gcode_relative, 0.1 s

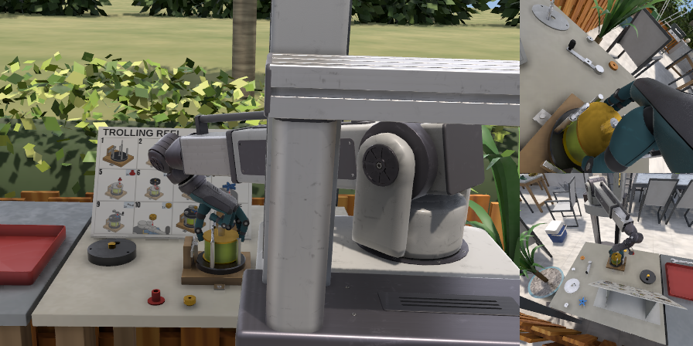R 505 314 91, 1 -2 -100, 8 -100 2, 77, tips 16 2 122, 24 94 122, 7 93 123, -8 29 64, -17 31 56. Base. Camera -747 208 621, 96 2 -29, 3 -100 3

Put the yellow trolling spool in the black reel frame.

M100 (thumb) 0.5 -8.5 0.0
M100 (index) -0.5 2.7 -1.0
M100 (middle) 0.0 5.0 0.0
